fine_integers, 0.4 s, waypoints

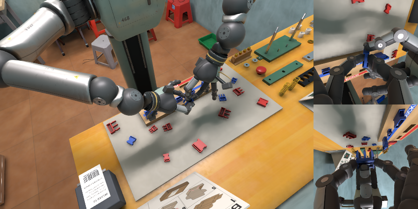R 532 -20 141, 0 82 -57, -100 0 0, 29, tips 0 -25 145, 23 78 145, 0 22 146, -23 78 145. L 535 -2 148, 0 -53 -85, -2 -85 53, 2, tips 0 11 145, 23 -102 129, 0 -9 148, -23 -102 129. Base. Camera 841 -244 646, -56 20 -80, 48 87 -12
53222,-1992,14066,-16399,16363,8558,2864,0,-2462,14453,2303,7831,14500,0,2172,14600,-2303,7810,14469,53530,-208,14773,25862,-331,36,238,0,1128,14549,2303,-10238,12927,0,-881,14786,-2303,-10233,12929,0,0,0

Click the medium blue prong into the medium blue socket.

53204,-2314,14468,-16382,16479,8504,3039,0,-2566,14454,2303,7795,14516,0,2278,14602,-2303,7775,14485,53500,-63,14882,25863,-332,38,0,0,-1908,12518,2303,-9377,13628,0,3598,11163,-2303,-9374,13626,-19,-44,-4
